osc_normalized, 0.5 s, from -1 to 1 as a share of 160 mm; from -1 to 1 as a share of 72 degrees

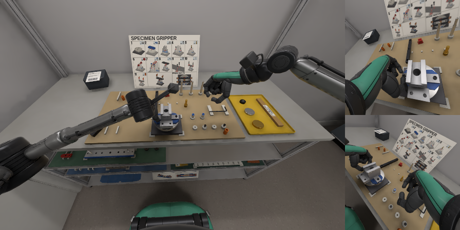R 482 -168 164, -13 31 -94, 91 41 1, 4, tips 17 33 107, 18 61 108, 6 43 74, -10 40 66, -21 39 60. L 476 49 81, 13 -25 -96, -89 -46 0, 4, tips 18 -34 106, 18 -61 108, 6 -43 75, -10 -40 66, -22 -39 59. Base. Head -3 40. Camera 147 -4 456, 67 -4 -74, -5 -100 1

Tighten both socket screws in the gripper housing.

[0.003, -0.002, 0.003, 0.000, 0.000, 0.000, 0.92, 0.000, 0.000, 0.000, 0.000, 0.000, 0.000, 0.000, 0.000, 0.000, 0.000, 0.000, 0.000, 0.000, 0.000, 0.000, -0.002, -0.001, -0.057, 0.000, 0.000, 0.000, 0.92, 0.000, 0.000, 0.000, 0.000, 0.000, 0.000, 0.000, 0.000, 0.000, 0.000, 0.000, 0.000, 0.000, 0.000, 0.000, 0.000, 0.000, 0.000, 0.000, 0.000]
